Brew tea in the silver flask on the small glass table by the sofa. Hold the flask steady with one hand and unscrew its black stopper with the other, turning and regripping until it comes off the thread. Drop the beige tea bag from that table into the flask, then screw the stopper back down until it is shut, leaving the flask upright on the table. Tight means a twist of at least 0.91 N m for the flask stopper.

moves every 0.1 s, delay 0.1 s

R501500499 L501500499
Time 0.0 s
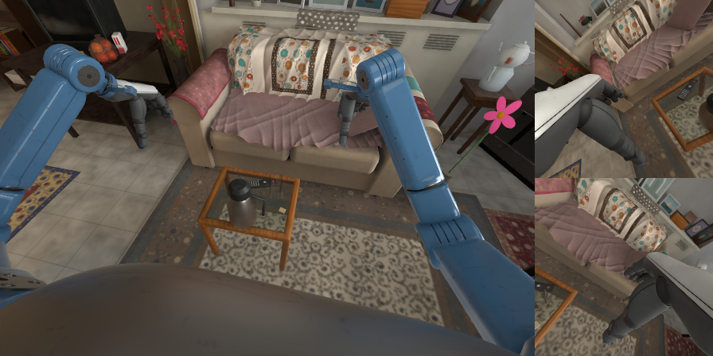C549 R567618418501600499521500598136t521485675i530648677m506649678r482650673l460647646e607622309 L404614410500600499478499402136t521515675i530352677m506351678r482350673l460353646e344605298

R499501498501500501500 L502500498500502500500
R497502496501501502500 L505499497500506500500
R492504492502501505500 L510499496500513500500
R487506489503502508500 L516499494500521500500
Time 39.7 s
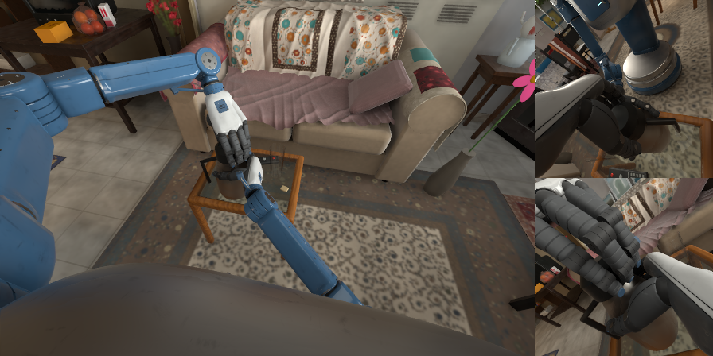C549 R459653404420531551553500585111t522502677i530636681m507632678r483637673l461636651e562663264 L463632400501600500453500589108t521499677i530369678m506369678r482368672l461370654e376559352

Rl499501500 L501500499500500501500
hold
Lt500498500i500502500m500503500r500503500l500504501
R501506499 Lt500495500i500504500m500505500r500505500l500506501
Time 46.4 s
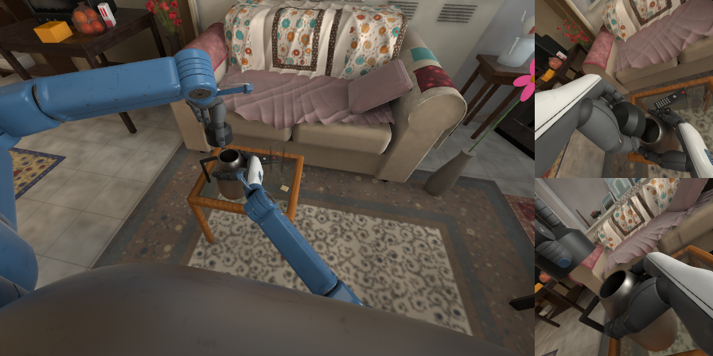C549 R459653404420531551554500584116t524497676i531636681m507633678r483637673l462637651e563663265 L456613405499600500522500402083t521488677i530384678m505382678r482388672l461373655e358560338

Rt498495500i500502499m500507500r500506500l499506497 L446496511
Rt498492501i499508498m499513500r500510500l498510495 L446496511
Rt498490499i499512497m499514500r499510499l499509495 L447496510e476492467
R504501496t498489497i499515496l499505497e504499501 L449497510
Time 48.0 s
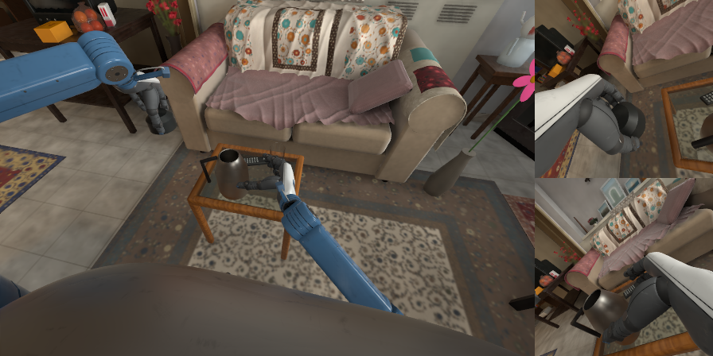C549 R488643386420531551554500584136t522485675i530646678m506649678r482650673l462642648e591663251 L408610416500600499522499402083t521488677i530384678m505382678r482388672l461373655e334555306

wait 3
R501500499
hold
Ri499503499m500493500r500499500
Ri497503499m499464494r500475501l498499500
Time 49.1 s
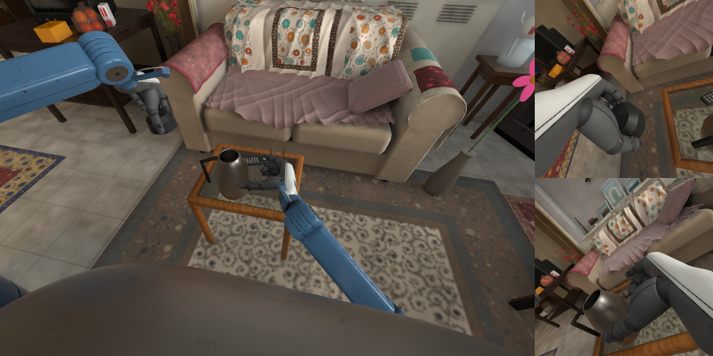C549 R488643385420531551554500584106t522485675i524648676m507576644r483578652l463591653e592663250 L408610416500600499522499402083t521488677i530384678m505382678r482388672l461373655e334555306

Rm501497490l501496460
Rm500499492r500500496l500501490
Rm500500494r500500497l501500497
Rr500500497l500500498
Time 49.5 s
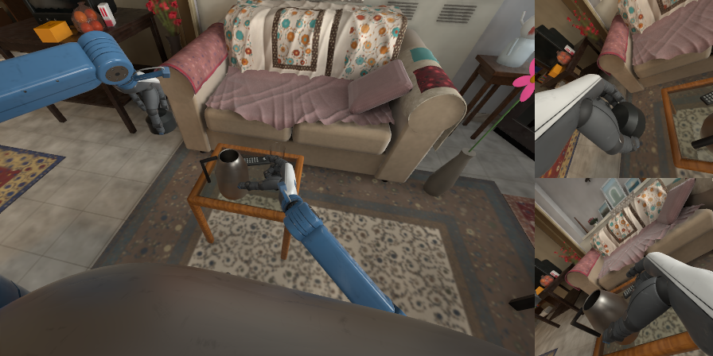C549 R489643385420531551554500584099t522485675i521649676m509562607r486556599l470555588e592663250 L408610416500600499522499402083t521488677i530384678m505382678r482388672l461373655e334555306

Rr500500497
Rr500500498
Rr500501498
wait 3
R503502500499500498500t500509502i500490502
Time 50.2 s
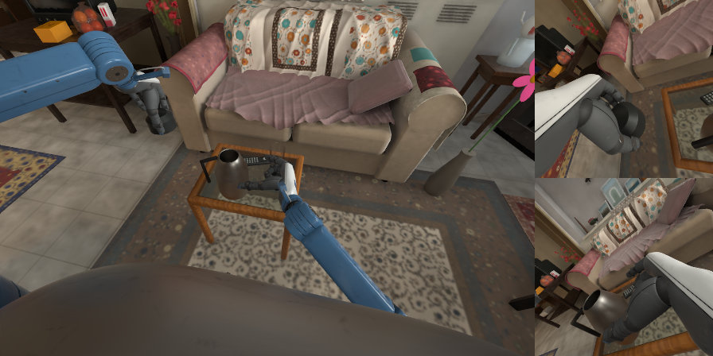C549 R488643385420531551554500584100t521485675i521649676m509562606r486557594l470555585e592663250 L408610416500600499522499402083t521488677i530384678m505382678r482388672l461373655e334555306

R506504500498500496500t500512502i500487502
R511508501497499493500t500514501i500486501
R515511502495498490500t500512500i500489500
R519513504493498488500t500510500i500490500e529483526
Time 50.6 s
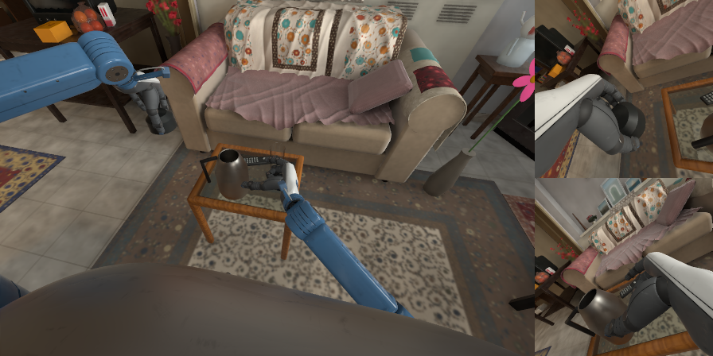C549 R491645386422537550553499585081t522497677i521635678m509562606r486557594l470555585e596662252 L408610416500600499522499402083t521488677i530384678m505382678r482388672l461373655e334555306

R522515504492498486500t500510500i500490500
R523516504492497485500t500511500i500490500
R522516504491497484500t500511500i500490500
R522517504491497484500t500510500i500490497 Lt502465496i499519498m502512498
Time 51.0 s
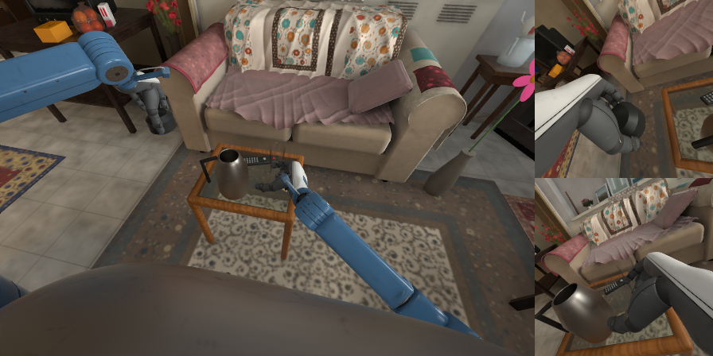C549 R500653387429556543551498586061t522510677i521622678m509562606r486557594l470555585e607655261 L408610416500600499522499402083t521488677i530384678m505382678r482388672l461373655e334555306

R521516504491498484500t500509495i500489490
R521517504492498485500t500509489i501490485e513481526
R521517504492497485500t501509485i502491483
R521518506491497484500t500504490i501496491
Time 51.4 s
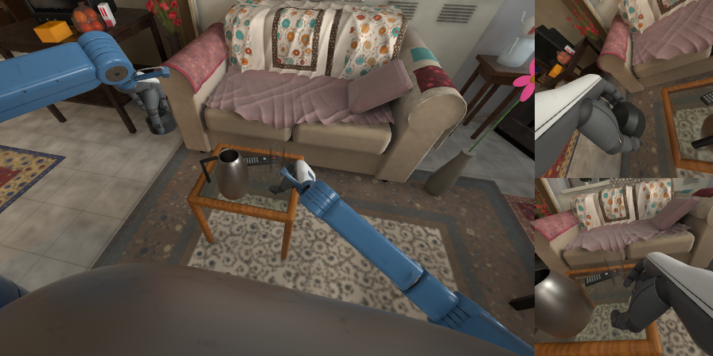C549 R510661388444576533548498588039t522524672i522606668m509562606r486557594l470555585e614648271 L408610416500600499522499402083t521488677i530384678m506382678r482388672l461373655e334555306

R518519507491498484500t501503492i501496495
R514521509491498484500t501505492
R510523511491498484500t500504498i500498500m500500499r500500499l500500499
R503524514492498486500t500510496i501492497m500500496r500500496l500501497
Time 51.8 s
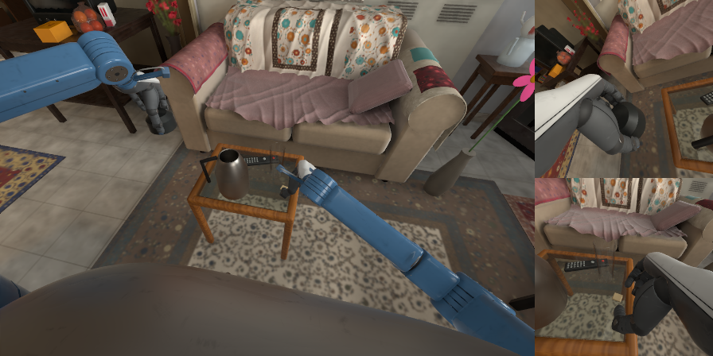C549 R519671391462590520544499590029t523531658i524600657m509562606r486557594l470555585e615642280 L408610416500600499522499402083t521488677i530384678m506382678r482388672l461373655e334555306

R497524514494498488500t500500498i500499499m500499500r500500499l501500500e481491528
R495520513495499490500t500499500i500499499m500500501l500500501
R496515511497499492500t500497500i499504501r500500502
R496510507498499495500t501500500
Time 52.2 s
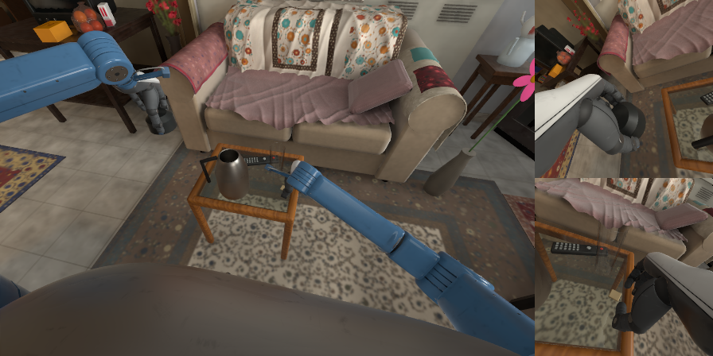C549 R520682397480598509542500591024t523534656i524597656m509562605r486557593l470556584e606638292 L408610415500600499522499402083t521488677i530384678m506382678r482388672l461373655e334555306

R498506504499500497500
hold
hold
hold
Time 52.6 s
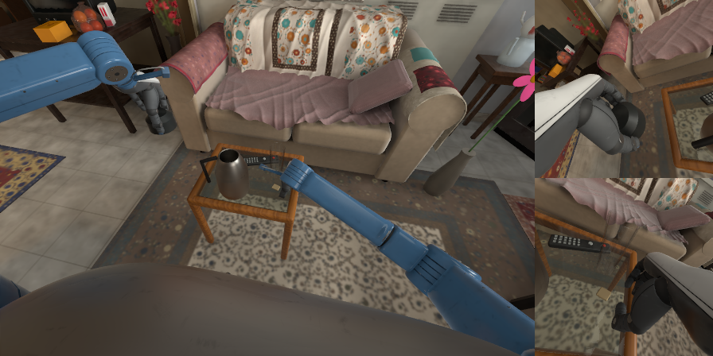C549 R520684399484599507541500591025t524534655i524599656m509562605r486557594l469556585e604638294 L408610415500600499522499402083t521488677i530384678m506382678r482388672l461373655e334555306

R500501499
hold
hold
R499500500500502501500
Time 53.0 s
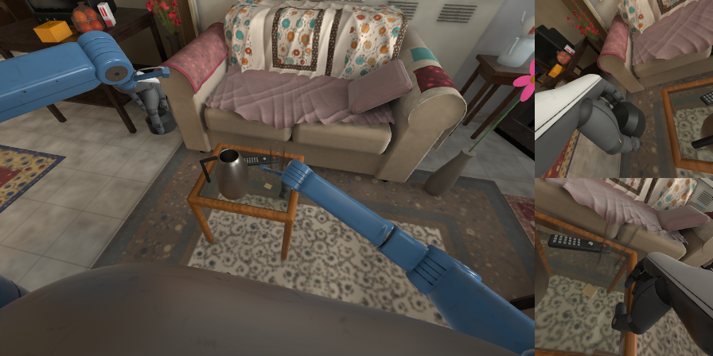C549 R520684399484598507541500591025t524534655i524599656m509562605r486557594l469556585e604638294 L408610415500600499522499402083t521488677i530384678m506382678r482388672l461373655e334555306

R497500500501505501500
R493500500502511502500
R489501501503517503500
R486501501504522504500e466511503
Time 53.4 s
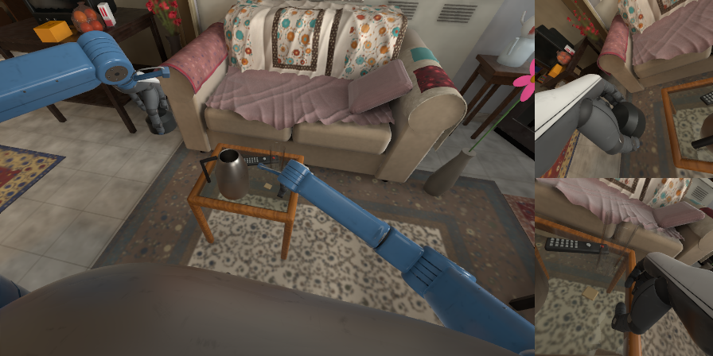C549 R518684399483598510549500587025t524534655i524599656m509562605r486557594l469556585e601640294 L408610415500600499522499402083t521488677i530384678m506382678r482388672l461373655e334555306

R483501501504524504500e460510504
R484501501504522503500e460508504
R487501501503519503500e465506504 Lt503464496
R491501500502514502500
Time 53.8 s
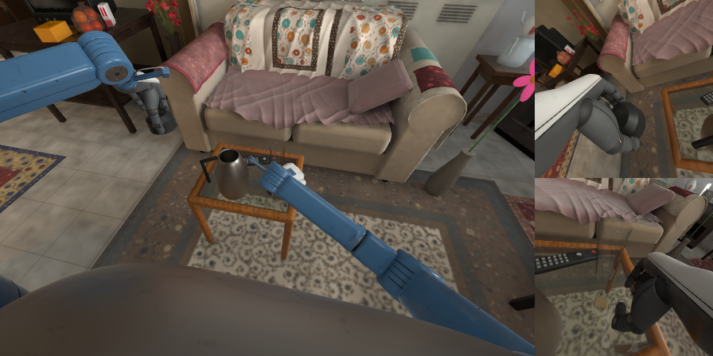C549 R511684401482596522577500564025t524534655i524599656m509562605r486557594l469556585e583646294 L408610415500600499522499402083t521488677i530384678m506382678r482388672l461373655e334555306

R494500500501508501500
R497500500501504500500
hold
hold
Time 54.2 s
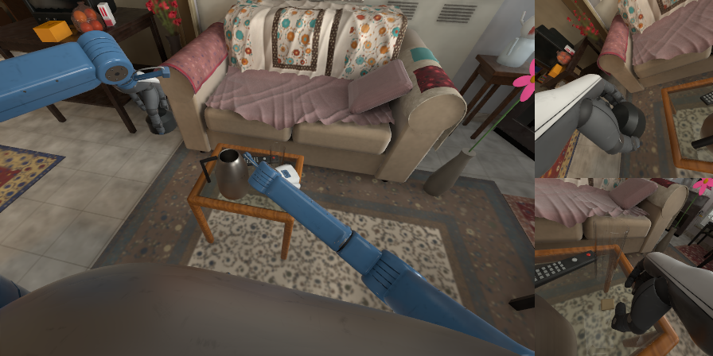C549 R509684401482595526583500555025t524534655i524599656m509562605r486557594l469556585e579646294 L408610415500600499522499402083t522487677i530383678m506382678r482388672l461373655e334555306

hold
R498500499502499501500t500498500i500502500
R495501499503498502500
R490502498505497504500
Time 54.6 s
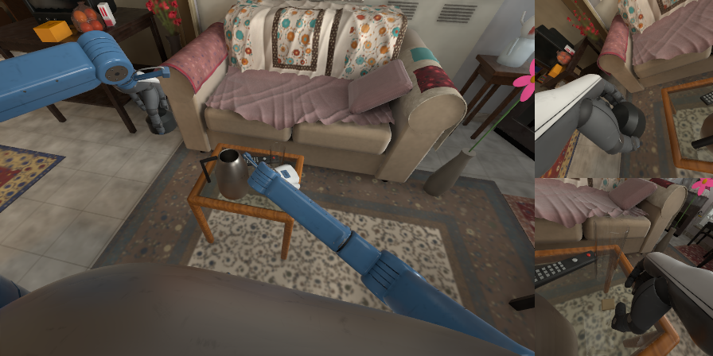C549 R508684401482595527583500555025t524534655i523599656m509562605r486557594l469556585e579646294 L408610415500600499522499402083t522487677i530383678m506382678r482388672l461373655e334555306

R485502499508496505500
R484502501507496504500
R486501503505497503500
R490500502503499503500
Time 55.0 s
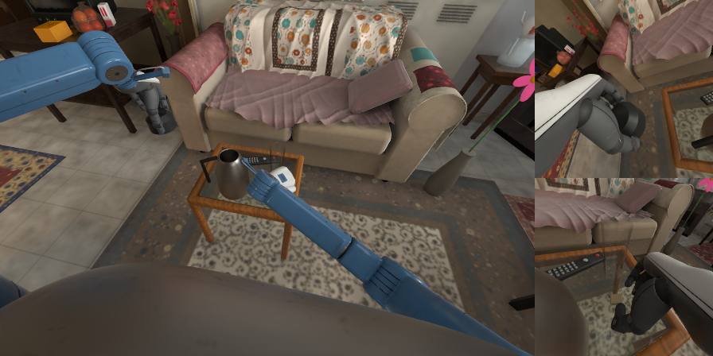C549 R502685402475591534580499560028t524533655i523601656m509562605r486557594l469556585e579648291 L408610415500600499522499402083t522487677i530383678m506382678r482388672l461373655e334555306

R494501501502499502500
hold
hold
R500500499
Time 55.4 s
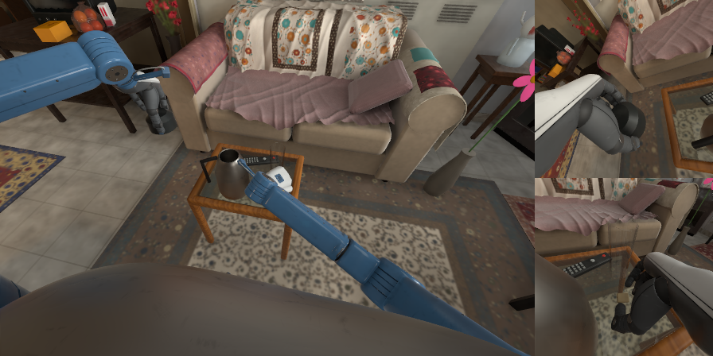C549 R499685403473589536579500561028t524533655i523601656m509562605r486557594l469556585e578649290 L408610415500600499522499402083t522487677i530383678m506382678r482388672l461373655e334555306

hold
Re500497504
R500502499
R501504500
R500505499500501501500
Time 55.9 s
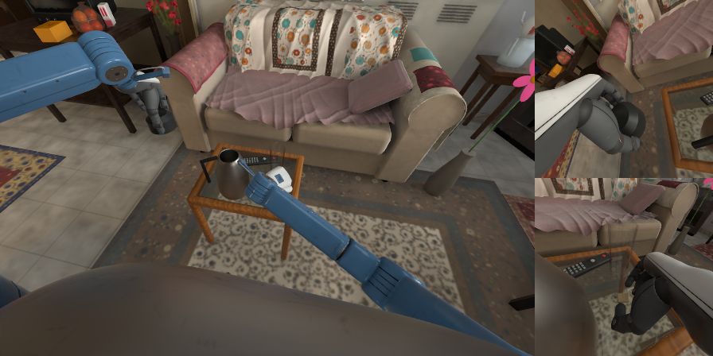C549 R499685403473589536579500561028t524533655i523601656m509562605r486557594l469556585e578649290 L408610415500600499522499402083t522487677i530383678m506382678r482388672l461373655e334555306

R500505499
R500505499
R501505500
R501505500
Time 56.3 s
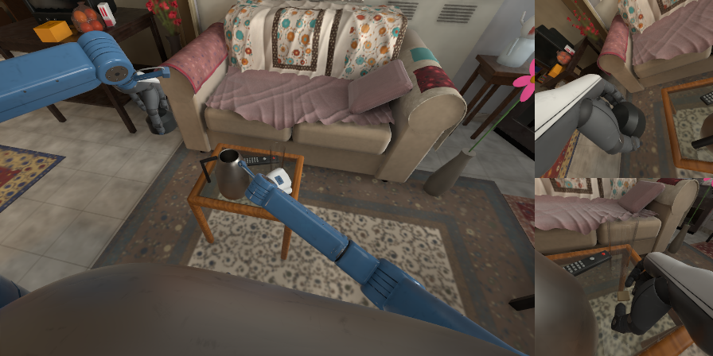C549 R498687403472589536580500561028t524533655i523601656m509562605r486557594l469556585e578649290 L408610415500600499522499402083t522487677i530383678m506382678r482388672l461373655e334555306

R501505499
R500505499
R500505500
R500505500
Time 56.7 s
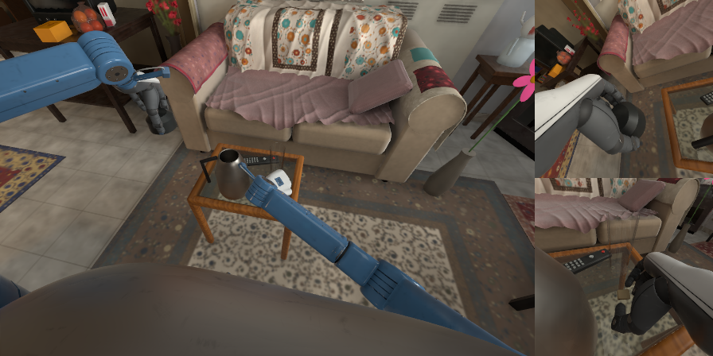C549 R499689403472589536580500561028t524533655i523601656m509562605r486557594l469556585e578650289 L408610415500600499522499402083t522487677i530383678m506382678r482388672l461373655e334555306

R500500499t499499500
Rt499499500i499501501
hold
hold
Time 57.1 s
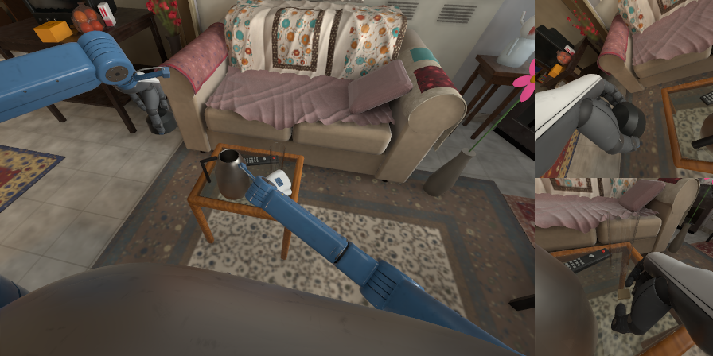C549 R498690403472589536580500561028t523532655i523601656m509562605r486557594l469556585e577650289 L408610415500600499522499402083t522487677i530383678m506382678r482388672l461373655e334555306

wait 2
Rt501503500
Rt501507500i501496500
Rt501507500i501495500
hold
Rt500503500i500495500
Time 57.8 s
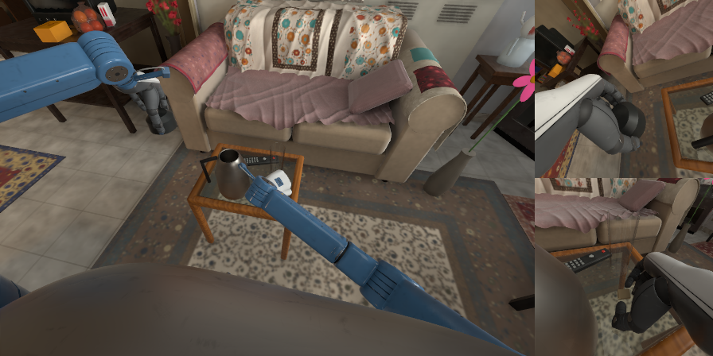C549 R498690403472589536580500561020t524538655i524597656m509562605r486557594l469556585e577650289 L408610415500600499522499402083t522487677i530383678m506382678r482388672l461373655e334555306

Ri500495500
Ri500495500
Rt500502500i500495500
Rt500502500i500495500
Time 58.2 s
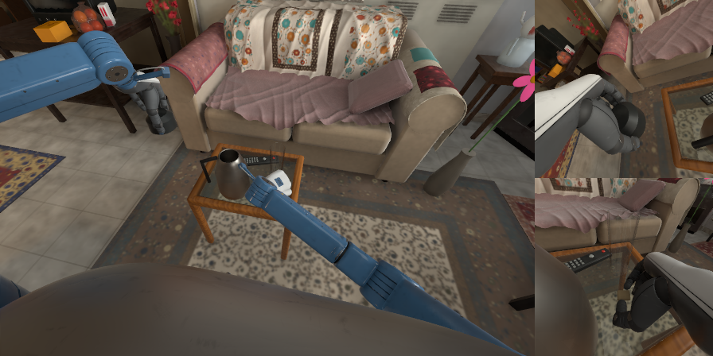C549 R498690403472589536580500561015t524541655i524592656m509562605r486557594l469556585e577650289 L408610415500600499522499402083t522487677i530383678m506382678r482388672l461373655e334555306

Rt500503500i500495500
Rt500503500i500495500
Rt500499500i500499500
R501502500t500501498i500498498m500500499r500500499l501500499
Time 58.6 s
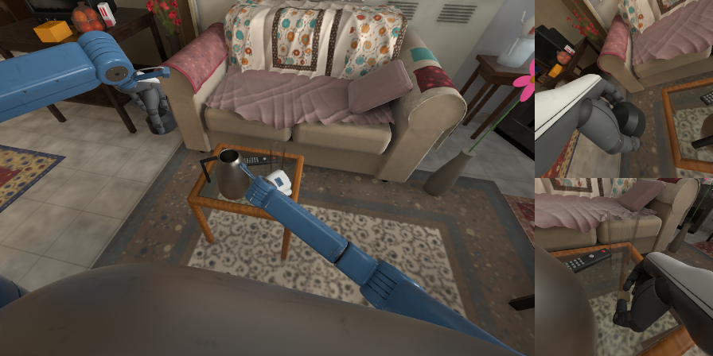C549 R498690403472589536580500561011t524543655i525587657m509562605r486557594l469556585e577650289 L408610415500600499522499402083t522487677i530383678m506382678r482388672l461373655e334555306

R501503500t501504498i501496498m500500495r500500496l501501496
R501503499i501496498
R501503499t500506499i501495499m500500495r500500496l501501496
Rm500500496r500500496l501501497
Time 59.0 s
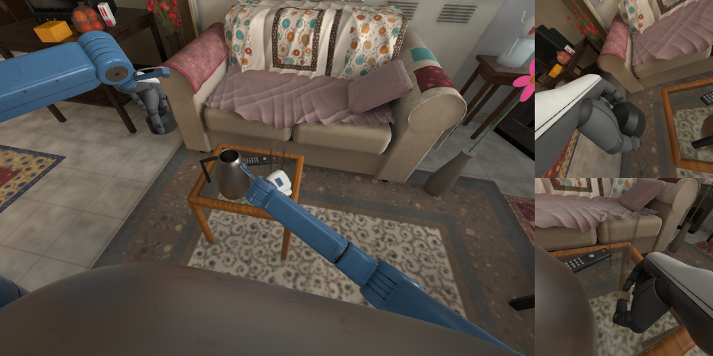C549 R499690403472589536580500561010t525543654i525586656m509562601r486557590l470557581e577650289 L408610415500600499522499402083t522487677i530383678m506382678r482388672l461373655e334555306

Rm500500496r500500496l501501497
Ri500495499m500500496r500501496l500501497
Rm500500496r499501496l500500497
Rt499505498m500500496r499501496l500500497
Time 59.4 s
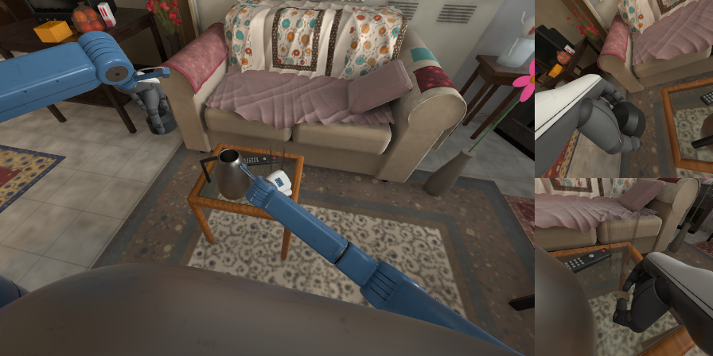C549 R499690403472589536579500561008t525544654i525585656m509562596r486557586l470558578e577650289 L408610416500600499522499402083t522487677i530383678m506382678r482388672l461373655e334555306

Rm500500496r499501496l500501497
hold
R500500499m500502498r500502498l500501498
R500499499
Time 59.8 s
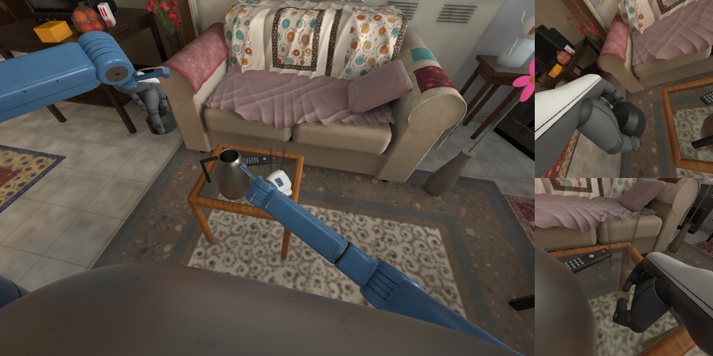C549 R499690403472589536580500561008t525544654i525585656m509562591r486558581l469559574e577650289 L408610416500600499522499402083t522487677i530383678m506382678r482388672l461373655e334555306

R500498499t500506498i501495498m500501499r500502499
R500494499
R500489499
R501479500
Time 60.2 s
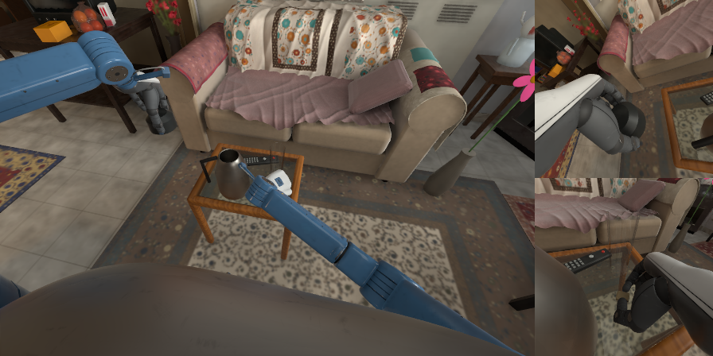C549 R499689403472589536580500561008t525545654i525584657m509564589r486560580l469559573e577650289 L408610415500600499522499402083t522487677i530383678m506382678r482388672l461373655e334555306

R501468500e501492511
R500457500e500489516
R500452500e499488518
R497449499500496499500e499486520
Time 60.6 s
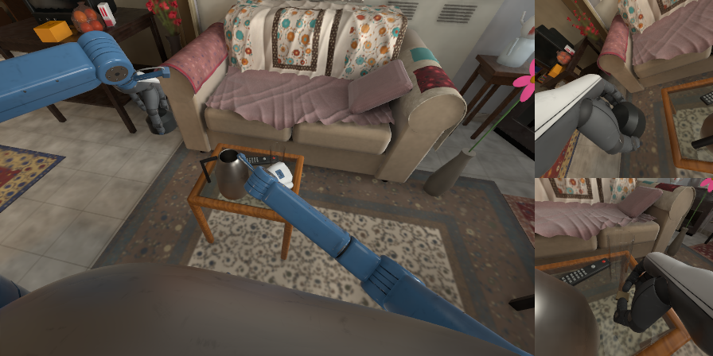C549 R499673403472589537580500560008t525545654i525584657m509564589r486560580l469559573e578646294 L408610415500600499522499402083t522487677i530383678m506382678r482388672l461373655e334555306

R493448499499492499500e500483521
R486449499499485498500e503480524
R479453499498477497500e507477525
R473458499498471497500e509474526
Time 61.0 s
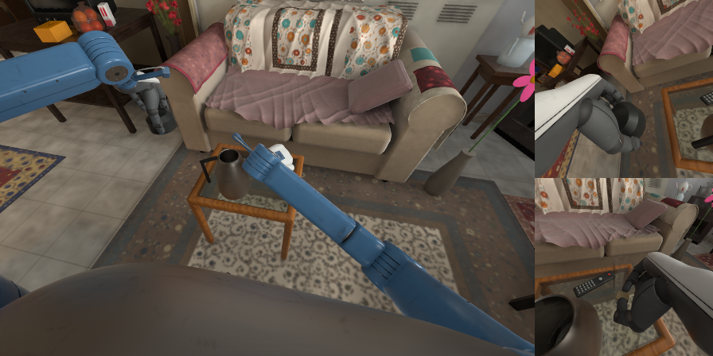C549 R494651402469590531569499573008t525545654i525584656m509564589r486560580l469559573e580639303 L408610415500600499522499402083t522487677i530383678m506382678r482388672l461373655e334555306

R469460499498468497500e509472527
R467462498498466497500e507470527
R466462497498466498500e502469527
R462472497499473499500e491474523
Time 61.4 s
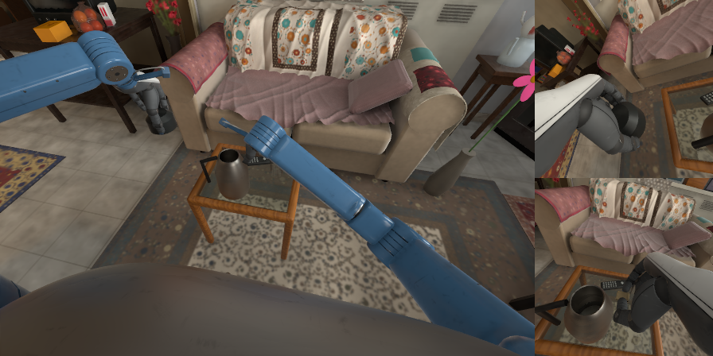C549 R482637401465593514534498594007t525545654i525584656m509564589r486560580l469559573e582630311 L408610415500600499522499402083t522487677i530383678m506382678r482388672l461373655e334555306

R457488496499482500500e479484517
R461505495500490501500
R473516496
R487519497
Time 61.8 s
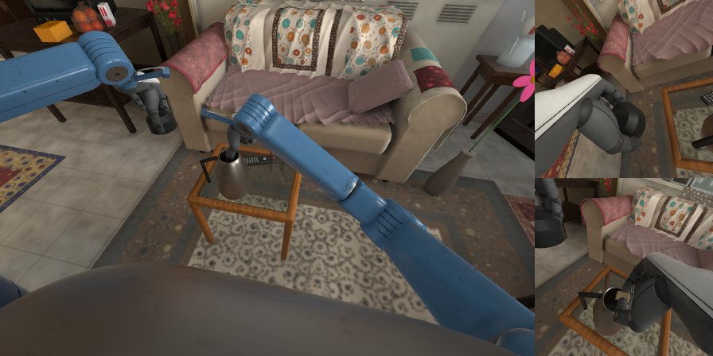C549 R464632399465594501504500600008t525545654i525584656m509564589r486560580l469559573e575623318 L408610415500600499522499402083t522487677i530383678m506382678r482388672l461373655e334555306

R496515498
R500509499
hold
hold
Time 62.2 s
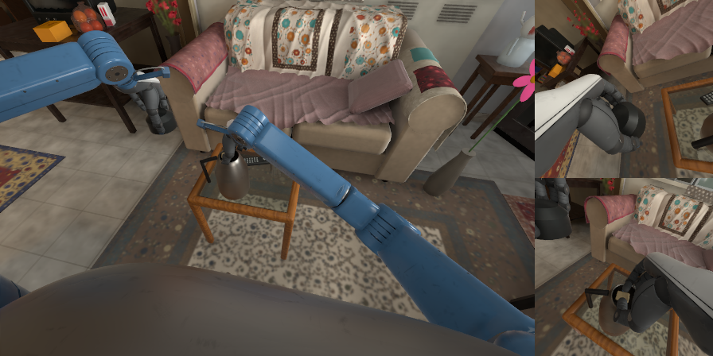C549 R462637399464593502504500600008t525545654i525584656m509564589r486560580l469559573e574625316 L408610415500600499522499402083t522487677i530383678m506382678r482388672l461373655e334555306

R500500499500500500500
hold
R501500500
R502500501
R503499502
